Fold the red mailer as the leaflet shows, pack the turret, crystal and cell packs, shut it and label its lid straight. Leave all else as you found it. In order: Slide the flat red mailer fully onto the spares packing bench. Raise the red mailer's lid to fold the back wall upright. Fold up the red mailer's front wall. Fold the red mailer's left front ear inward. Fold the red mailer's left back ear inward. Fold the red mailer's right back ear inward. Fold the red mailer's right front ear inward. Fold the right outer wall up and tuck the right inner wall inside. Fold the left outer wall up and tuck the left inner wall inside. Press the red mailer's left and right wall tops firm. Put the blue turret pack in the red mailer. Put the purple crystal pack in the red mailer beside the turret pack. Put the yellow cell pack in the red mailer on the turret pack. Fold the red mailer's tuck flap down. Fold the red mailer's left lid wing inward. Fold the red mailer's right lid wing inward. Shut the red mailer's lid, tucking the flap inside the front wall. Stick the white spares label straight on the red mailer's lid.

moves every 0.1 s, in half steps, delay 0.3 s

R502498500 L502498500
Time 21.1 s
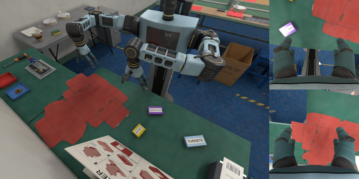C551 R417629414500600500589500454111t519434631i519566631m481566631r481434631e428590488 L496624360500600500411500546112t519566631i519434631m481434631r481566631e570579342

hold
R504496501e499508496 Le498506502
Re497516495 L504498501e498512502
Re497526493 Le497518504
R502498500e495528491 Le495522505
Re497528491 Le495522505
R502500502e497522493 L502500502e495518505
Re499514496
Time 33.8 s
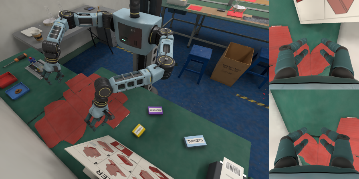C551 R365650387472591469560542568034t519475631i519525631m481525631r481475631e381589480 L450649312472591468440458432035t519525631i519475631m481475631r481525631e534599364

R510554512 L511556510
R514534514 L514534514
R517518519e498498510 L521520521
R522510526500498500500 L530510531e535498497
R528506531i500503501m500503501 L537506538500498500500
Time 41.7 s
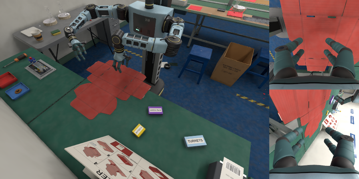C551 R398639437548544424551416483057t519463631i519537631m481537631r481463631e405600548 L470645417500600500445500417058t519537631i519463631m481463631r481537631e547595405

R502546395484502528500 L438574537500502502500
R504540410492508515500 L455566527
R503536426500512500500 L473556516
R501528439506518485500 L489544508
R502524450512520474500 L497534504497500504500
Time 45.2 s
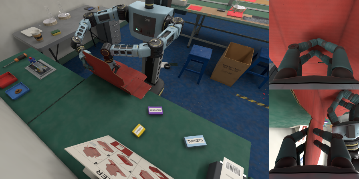C551 R427638413560544433578490562007t519484629i519507626m481508627r481484629e406606526 L453665421501600502444502417000t519511626i519502623m481498626r481507626e529604415

R524506542475480529500t500501500r500501500 L494514487486500510500t500504503i500495503m500495503
R525510546473480530500 L492514485469500519500t500495498i500514494m500514494r500488495
R527514549471478532500i500502501m500502501 L497516491457500530500t500483491i500530481m500530481r500472482
R527520551470476534500r500501500 L502518498450500533500t500475484i500539470m500539470r500463471
R529522551468476534500t500500501 L509514507448500534500i500533473m500534474
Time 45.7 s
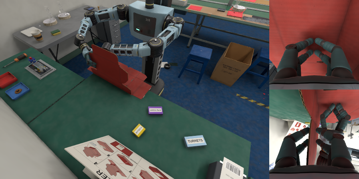C551 R431638422560544433568517571013t519483631i519512630m481513630r481482631e405606534 L452664420497600496444495417002t519510629i519492629m481491629r481508629e529603415

R529524549470476534500 L512516512448500534500
R525528544471478532500i500501500m500501500 L512516512450500535500t499501503i500496505m500495505r500501503
R522530540473480530500t500500499 L512516512450500535500
R519530533476482527500 L512516512452500533500i500496505m500494506r500498502
R516528529480484523500 L510518512455500529500t500495500m500495505r500494500
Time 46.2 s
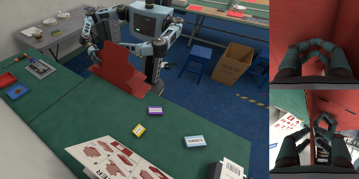C551 R436643432560544433549547574015t519483632i519514631m481514631r481481631e406608544 L452665420474589462450454427000t519510629i519500626m481499625r481508630e535601411

R511520518487488516500t500501500 L509516507468500521500t500493499m500496505
Rt500501500r500504499 Lt500491499r500492498
Lt500492497i500500501m500498502r500487495
R502504500 Li500498500m500498501
hold
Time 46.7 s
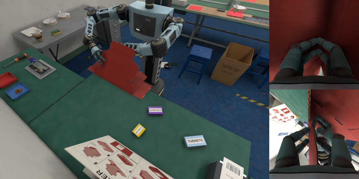C551 R439647437560544433533562571016t519482631i519515631m481515631r481477632e407609549 L453665422459569440461428443000t518513633i519502629m481502628r481512634e534602412

Lr500488495
R500500498500500500500 L500500500500500500500t500493497i500497500
Lm500497500
L502500500i500497500m500497500r500489495
R502500500 Lt500495498i500497500m500497500
